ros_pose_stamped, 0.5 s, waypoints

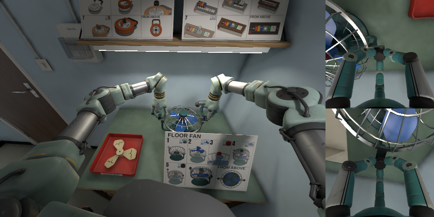R 651 -145 1043, 0 1 -100, 99 -11 0, 21, tips 0 -18 146, 16 9 146, -16 9 146. L 600 150 1043, 0 0 -100, -60 80 0, 21, tips 0 18 146, 16 -9 146, -17 -9 146. Base. Head 13 41. Camera 111 19 1541, 74 17 -66, 22 -98 0
right_pose: {position: {x: 0.6509, y: -0.1453, z: 1.0426}, orientation: {x: -0.746, y: -0.666, z: -0.003, w: 0.002}}
right_gripper: {position: 0.0206}
right_thumb: {thumb_x: 0.0000, thumb_y: -0.0176, thumb_z: 0.1462}
right_index: {index_x: 0.0165, index_y: 0.0093, index_z: 0.1458}
right_middle: {middle_x: -0.0158, middle_y: 0.0095, middle_z: 0.1460}
left_pose: {position: {x: 0.6000, y: 0.1500, z: 1.0431}, orientation: {x: 0.316, y: -0.949, z: -0.002, w: 0.001}}
left_gripper: {position: 0.0205}
left_thumb: {thumb_x: 0.0000, thumb_y: 0.0177, thumb_z: 0.1462}
left_index: {index_x: 0.0158, index_y: -0.0088, index_z: 0.1459}
left_middle: {middle_x: -0.0166, middle_y: -0.0094, middle_z: 0.1459}
base: {forward: 0.0000, left: 0.0000, turn_left: 0.000}
head: {pan: 0.223, tilt: 0.711}

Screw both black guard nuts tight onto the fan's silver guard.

right_pose: {position: {x: 0.6508, y: -0.1454, z: 1.0371}, orientation: {x: -0.755, y: -0.656, z: -0.003, w: 0.002}}
right_gripper: {position: 0.0059}
right_thumb: {thumb_x: 0.0000, thumb_y: -0.0096, thumb_z: 0.1422}
right_index: {index_x: 0.0064, index_y: 0.0035, index_z: 0.1408}
right_middle: {middle_x: -0.0055, middle_y: 0.0027, middle_z: 0.1405}
left_pose: {position: {x: 0.6003, y: 0.1503, z: 1.0367}, orientation: {x: 0.299, y: -0.954, z: -0.002, w: -0.003}}
left_gripper: {position: 0.0051}
left_thumb: {thumb_x: 0.0000, thumb_y: 0.0086, thumb_z: 0.1421}
left_index: {index_x: 0.0052, index_y: -0.0025, index_z: 0.1405}
left_middle: {middle_x: -0.0066, middle_y: -0.0035, middle_z: 0.1410}
head: {pan: 0.221, tilt: 0.710}
